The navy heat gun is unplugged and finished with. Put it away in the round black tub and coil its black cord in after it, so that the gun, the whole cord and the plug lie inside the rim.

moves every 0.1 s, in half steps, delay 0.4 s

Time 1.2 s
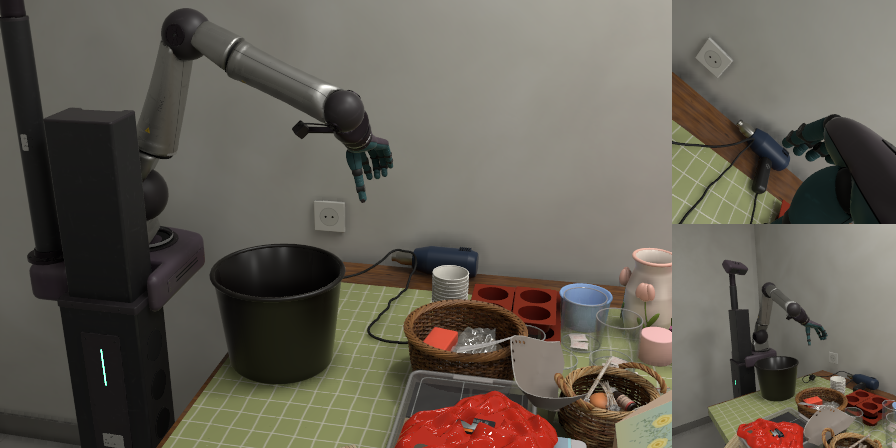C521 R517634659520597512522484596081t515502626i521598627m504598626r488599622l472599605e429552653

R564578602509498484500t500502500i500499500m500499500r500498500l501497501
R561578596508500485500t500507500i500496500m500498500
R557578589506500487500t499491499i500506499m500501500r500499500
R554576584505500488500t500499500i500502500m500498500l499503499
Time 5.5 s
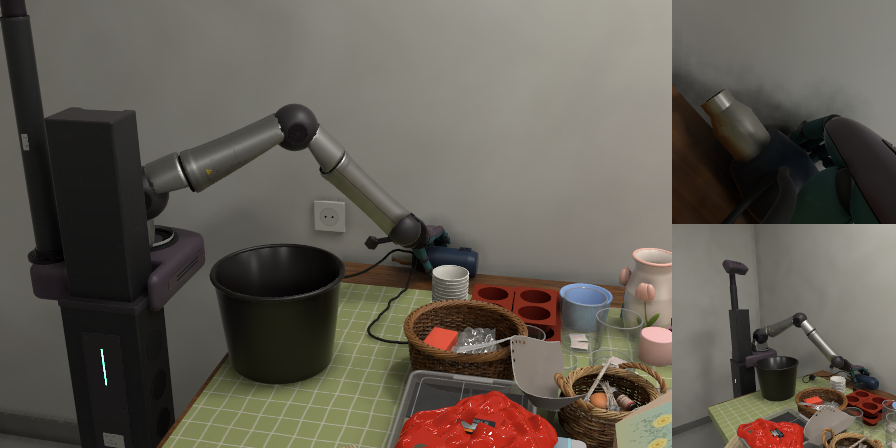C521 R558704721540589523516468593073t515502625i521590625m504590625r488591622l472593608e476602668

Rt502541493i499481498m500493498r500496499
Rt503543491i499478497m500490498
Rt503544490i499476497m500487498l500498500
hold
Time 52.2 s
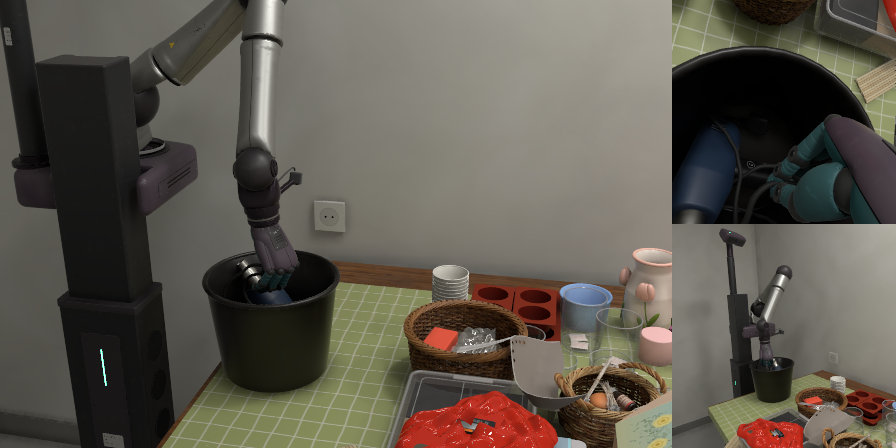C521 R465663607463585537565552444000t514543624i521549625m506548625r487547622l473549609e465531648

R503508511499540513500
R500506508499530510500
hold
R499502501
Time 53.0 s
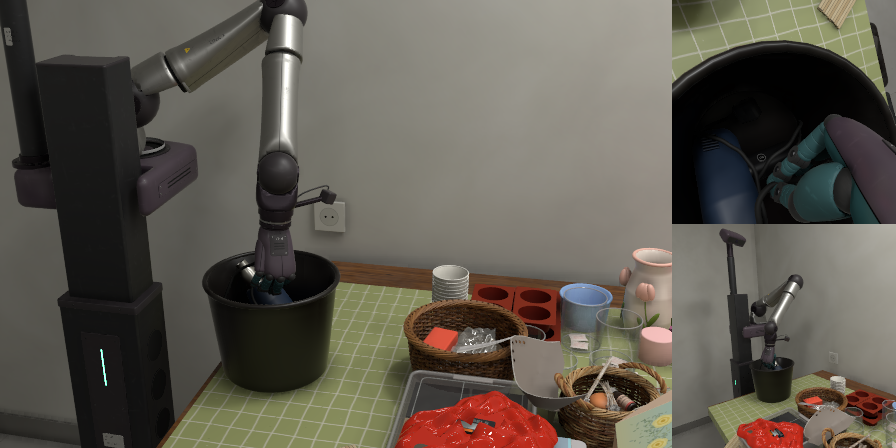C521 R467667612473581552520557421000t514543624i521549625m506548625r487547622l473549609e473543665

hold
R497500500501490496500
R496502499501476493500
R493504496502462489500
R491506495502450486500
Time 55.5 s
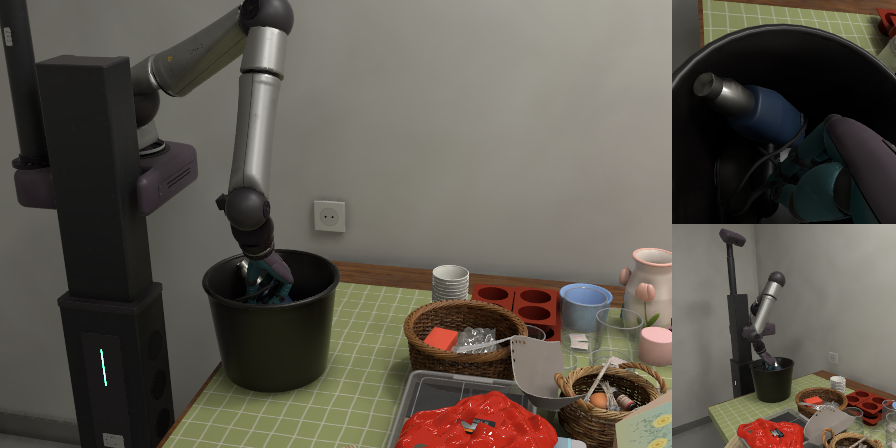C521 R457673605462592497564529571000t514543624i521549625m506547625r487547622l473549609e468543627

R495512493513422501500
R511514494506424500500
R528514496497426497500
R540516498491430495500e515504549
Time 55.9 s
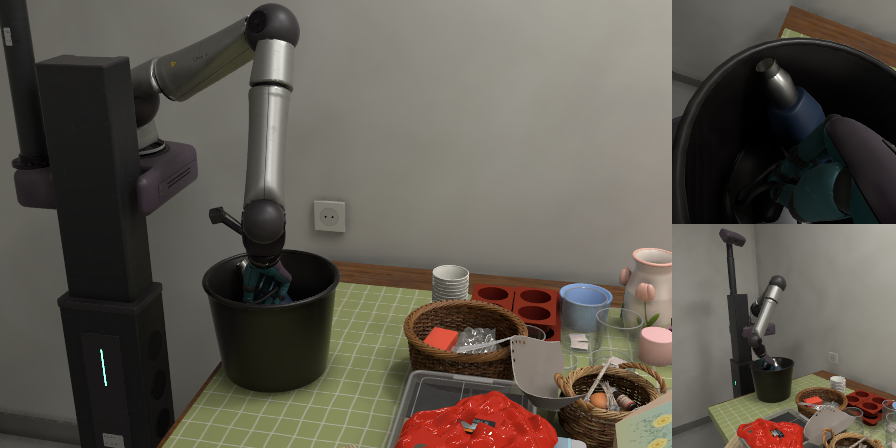C521 R455675603464593492531520593000t515543624i521549625m506547625r487547622l473549609e470547626

R542516498487438494500e506492535
R540514498487444494500e498486517
R532510497490456493500e493482502
R525508499493466496500e494486495
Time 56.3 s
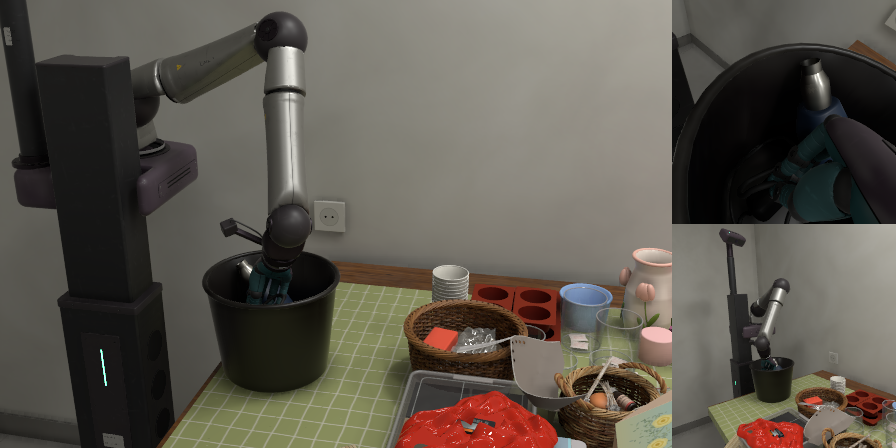C521 R458677602472594478484518597000t515543624i521549625m506546625r487547622l473549609e474551633

hold
hold
hold
hold
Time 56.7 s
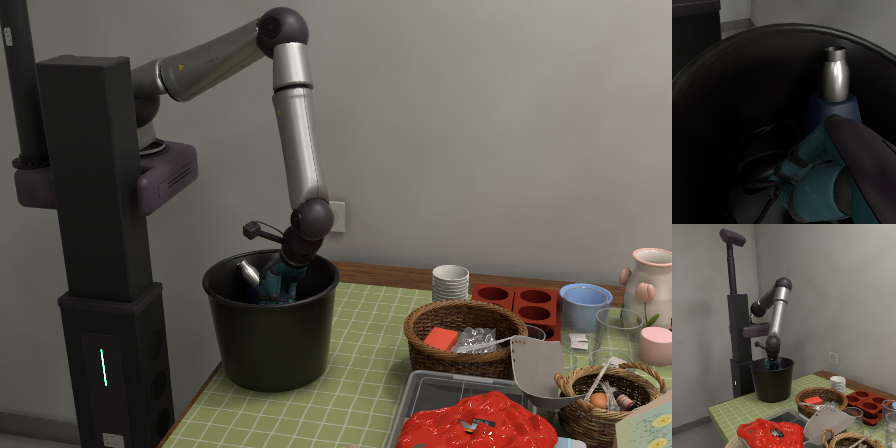C521 R464680601482593467460524589000t515543624i521549625m506546625r487547622l473549609e474550635

Rt506538478r500501500
Rt504526486i498486493m499497497r500506500l499505501
Rt501501497i500505499m499511500r500513500l498513501
Rt500483501i499517500m499522502r500523502l499520501
Rt499479501i497520500m499518501r500516500l500515500
Rt499480502i498517500m499514500r500511499l501508499
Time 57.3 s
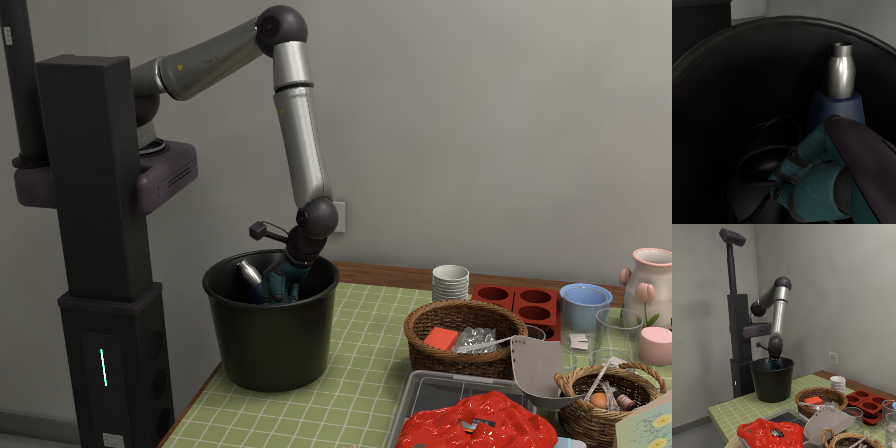C521 R466680600484592465455525586000t515543624i521549625m506546625r487547622l473549609e474549634

Rt500492500i499507500l501505499
Rt500499500
R500498500t500498500i500502500m500503500r500503500l501506500
R500488497499508499500t500498500i500502500
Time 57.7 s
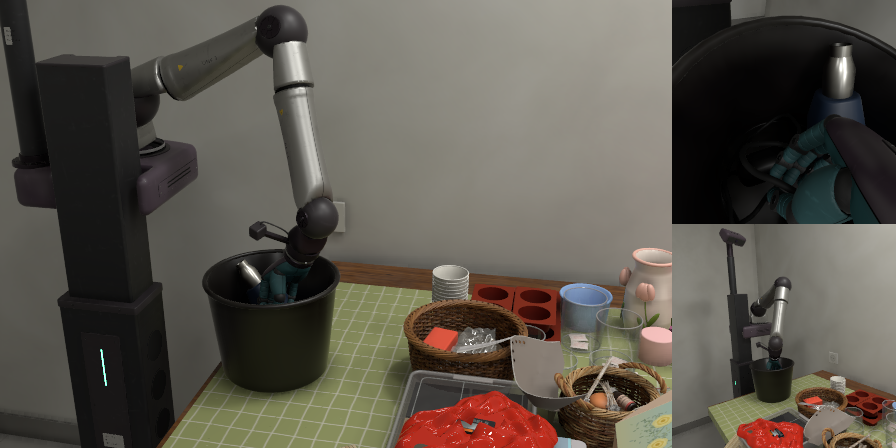C521 R466680601484592465455525586017t515532624i522563625m505564626r487567623l471567610e474549634

R500478494499516499500t500495500i500505500m500505500r500505500l500505500
R501470490500522500500
R501466490500526500500t500495500i500504500m500505500r500505500l500505500
R502464491500524500500t500497500r500503500l500503500
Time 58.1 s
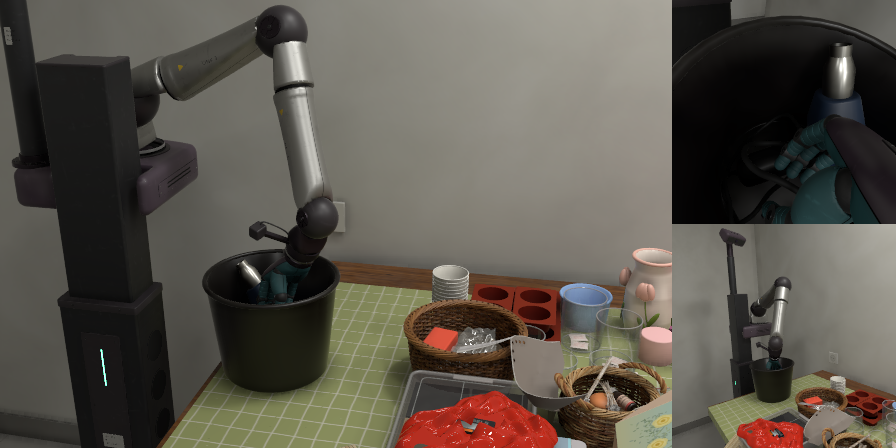C521 R466680601484592465455525586032t515523624i521570625m504570625r487571621l472572609e474549634

R503460494500524500500
R501448499500524500500
R500434503500526500500
R500418506500528500500
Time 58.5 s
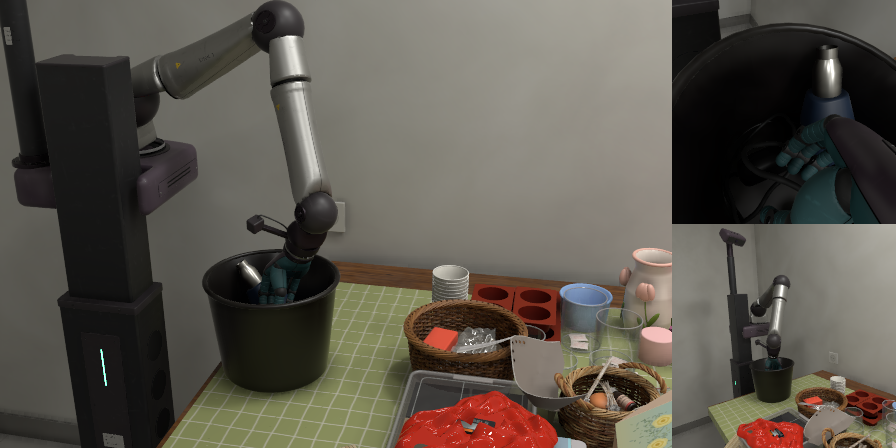C521 R466675599480592467466525591043t515518624i521576625m504576625r487576622l472578609e471545632

R500408508500530500500
R501402511500532500500e460436523
R501402511500530500500e460440526
R499416510500526500500
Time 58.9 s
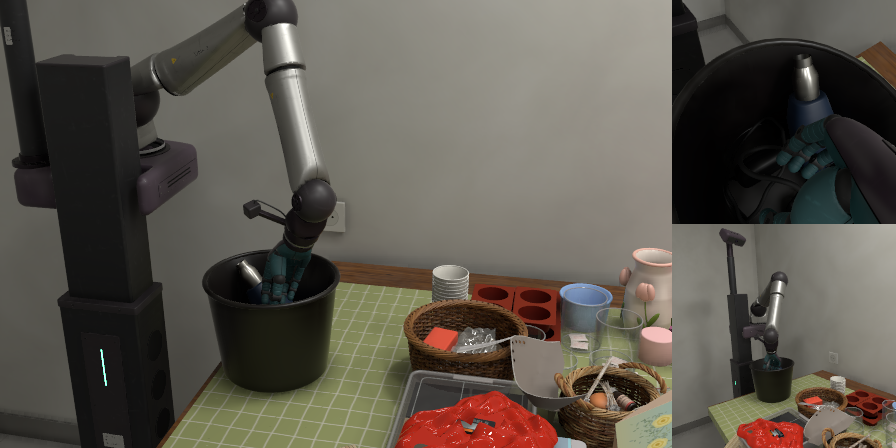C521 R466668599477592469477526594045t515517624i521576625m504577625r487577621l472579609e469540632

R500434508500522500500
R499460504
R499480501
hold
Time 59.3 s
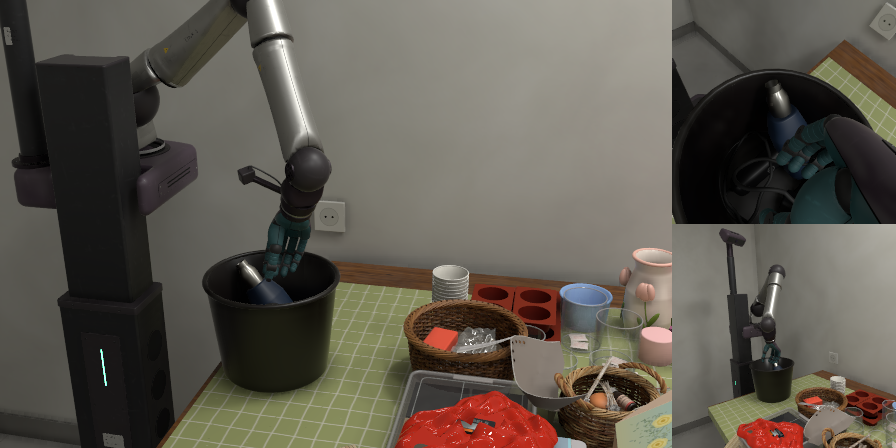C521 R467650600471592474496526597045t515517624i521576625m504577625r487577621l472579609e461527636

R499498501
hold
hold
R513478509t500496500i500505500m500504500r500504500l500504500
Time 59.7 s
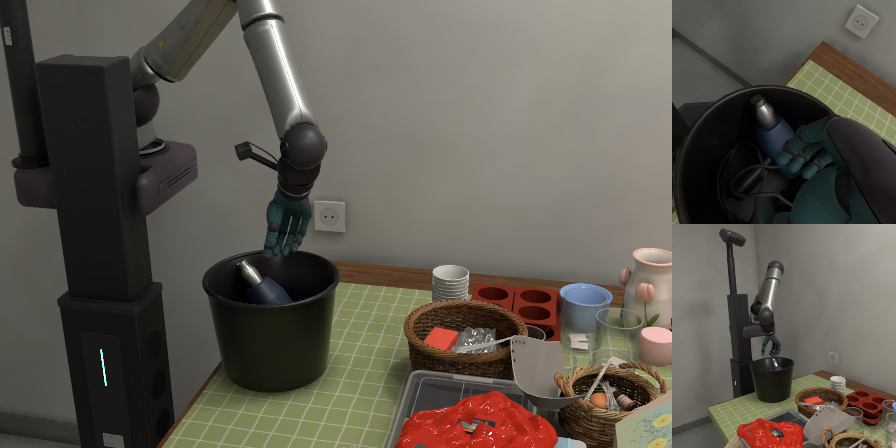C521 R467644601469592477504526597045t515517624i521576625m504577625r487577621l472579609e458524637

R529456518t500494500i500506500m500506500r500506500l500506500
R545434528t500491500i500509500m500509500r500509500l500509500
R553422534t500495500i500505500m500504500r500505500l500505500
R557416535t500490500i500510500m500510500r500510500l500508498
R558414537t500495500i500504500m500504500r500504500l500503499
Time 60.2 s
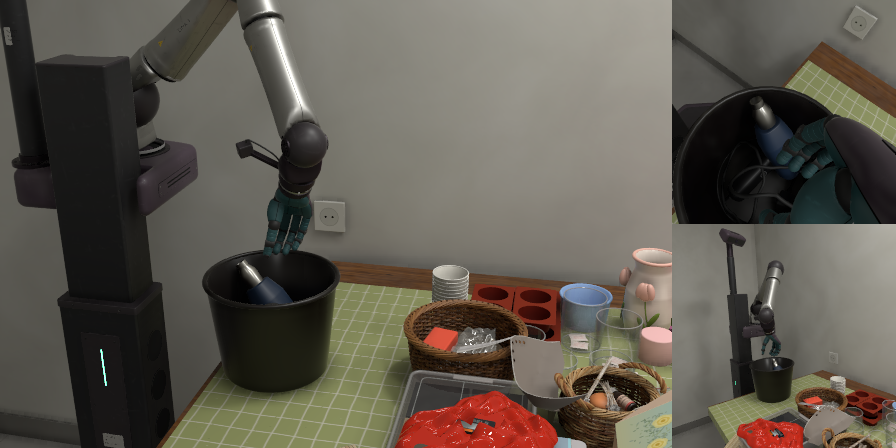C521 R468642602469592477504526597049t515515624i521579625m504579625r487579622l472581610e458524637

R560414535t500488500i500511500m500512500r500511500l500510496
R558414537t500495500i500504500m500504500r500504500l500504499
R557414535t500488499i500510500m500512500r500510500l500510495
R555416534t500495500i500505500m500505500r500505500l500504498e490490523
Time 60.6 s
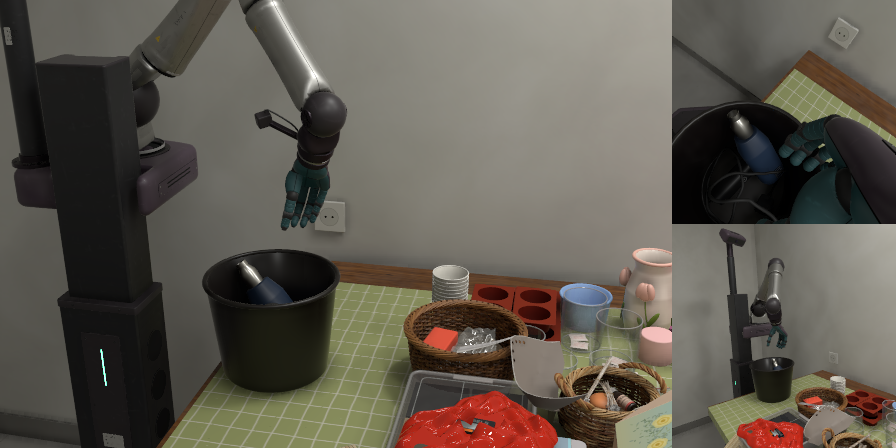C521 R477630607469592476504526597068t515506624i521589625m504588625r487589622l472591609e454519642

R547428529t500490499i500510499m500510500r501508500l500507496e495494520
R538442524r500507500l500504498
R522464515
hold
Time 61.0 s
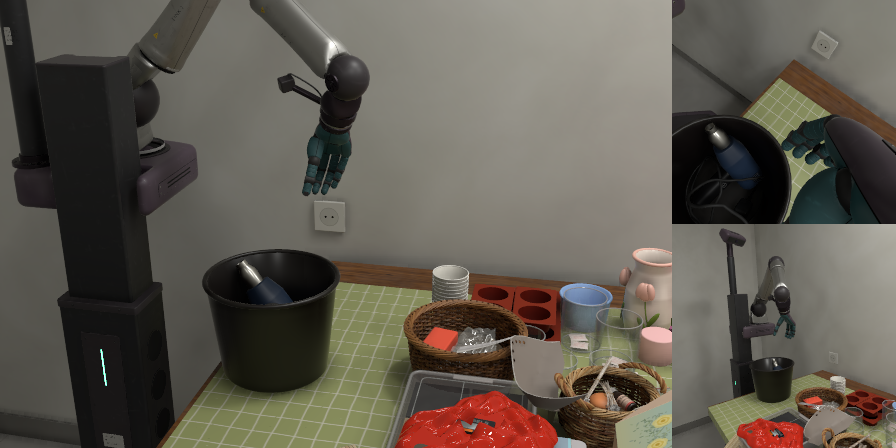C521 R487615613469592477504526597088t515495624i521598625m504599625r487598622l472599605e450515647

hold
R499498501
hold
hold
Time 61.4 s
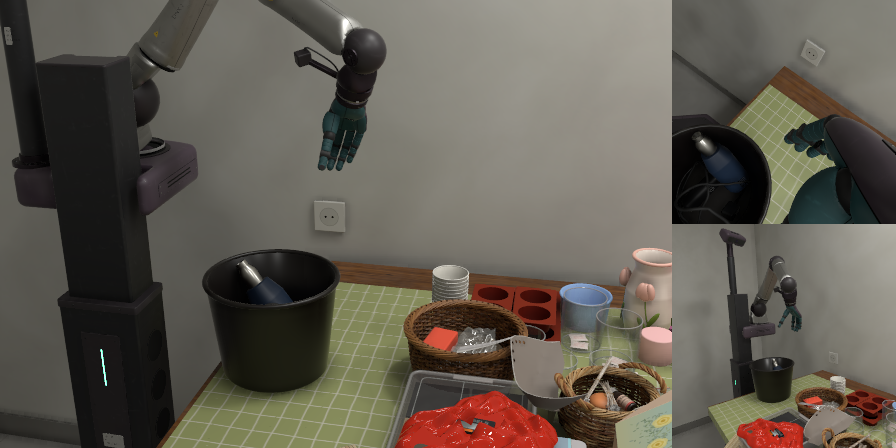C521 R493606616469592477503526597096t515488623i521605624m504606625r487607622l472605602e450514650

hold
hold
hold
hold
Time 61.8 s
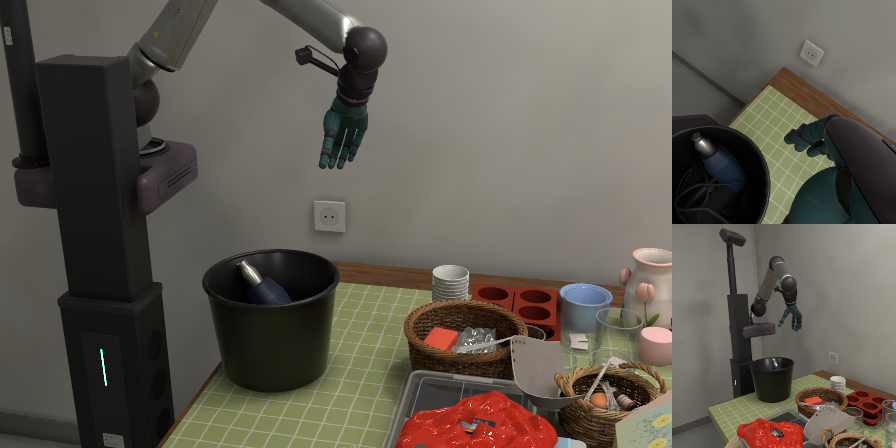C521 R493606616469592477504526597096t515488623i521605624m504606625r487607622l472604602e450514650

hold
hold
hold
hold
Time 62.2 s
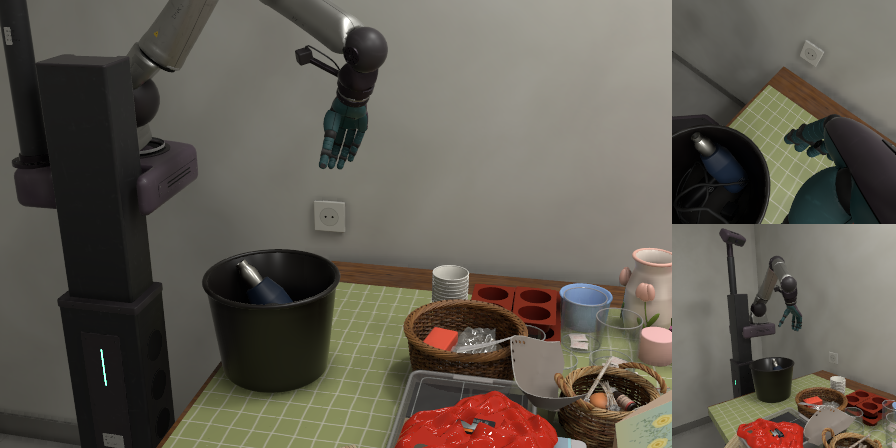C521 R493606616469592477504526597096t515488623i521605624m504606625r487607622l472604602e450514650

hold
hold
hold
hold
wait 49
done
